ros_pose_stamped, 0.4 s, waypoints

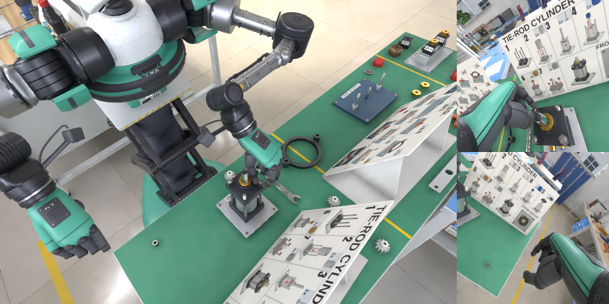R 415 -320 214, -2 0 -100, 100 8 -2, 21, tips 15 21 124, 15 72 125, 6 43 74, -10 40 66, -21 39 59. L 515 27 152, 6 -14 -99, -94 -34 -1, 1, tips 15 -36 125, 16 -60 126, 7 -43 74, -10 -40 66, -22 -39 59. Base. Camera 756 -223 733, -50 34 -80, 65 76 -8
right_pose: {position: {x: 0.4153, y: -0.3197, z: 0.2140}, orientation: {x: -0.678, y: -0.735, z: 0.006, w: 0.007}}
right_gripper: {position: 0.0214}
right_thumb: {thumb_x: 0.0146, thumb_y: 0.0213, thumb_z: 0.1242}
right_index: {index_x: 0.0152, index_y: 0.0722, index_z: 0.1252}
right_middle: {middle_x: 0.0063, middle_y: 0.0432, middle_z: 0.0744}
right_ring: {ring_x: -0.0096, ring_y: 0.0401, ring_z: 0.0658}
right_little: {little_x: -0.0213, little_y: 0.0391, little_z: 0.0594}
left_pose: {position: {x: 0.5149, y: 0.0267, z: 0.1518}, orientation: {x: 0.816, y: -0.573, z: 0.063, w: 0.040}}
left_gripper: {position: 0.0008}
left_thumb: {thumb_x: 0.0152, thumb_y: -0.0358, thumb_z: 0.1251}
left_index: {index_x: 0.0157, index_y: -0.0602, index_z: 0.1259}
left_middle: {middle_x: 0.0065, middle_y: -0.0432, middle_z: 0.0743}
left_ring: {ring_x: -0.0097, ring_y: -0.0404, ring_z: 0.0656}
left_little: {little_x: -0.0215, little_y: -0.0392, little_z: 0.0594}
base: {forward: 0.0000, left: 0.0000, turn_left: 0.000}

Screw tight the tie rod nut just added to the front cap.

right_pose: {position: {x: 0.4154, y: -0.3199, z: 0.2141}, orientation: {x: -0.678, y: -0.735, z: 0.006, w: 0.007}}
right_thumb: {thumb_x: 0.0148, thumb_y: 0.0215, thumb_z: 0.1242}
right_index: {index_x: 0.0151, index_y: 0.0722, index_z: 0.1251}
right_middle: {middle_x: 0.0060, middle_y: 0.0433, middle_z: 0.0740}
right_ring: {ring_x: -0.0096, ring_y: 0.0401, ring_z: 0.0656}
right_little: {little_x: -0.0212, little_y: 0.0392, little_z: 0.0594}
left_pose: {position: {x: 0.5173, y: 0.0268, z: 0.1516}, orientation: {x: 0.652, y: -0.755, z: 0.048, w: 0.052}}
left_gripper: {position: 0.0000}
left_thumb: {thumb_x: 0.0154, thumb_y: -0.0427, thumb_z: 0.1229}
left_index: {index_x: 0.0168, index_y: -0.0518, index_z: 0.1238}
left_middle: {middle_x: 0.0066, middle_y: -0.0432, middle_z: 0.0690}
left_ring: {ring_x: -0.0097, ring_y: -0.0404, ring_z: 0.0614}
left_little: {little_x: -0.0205, little_y: -0.0397, little_z: 0.0556}
base: {forward: 0.0000, left: 0.0001, turn_left: 0.000}
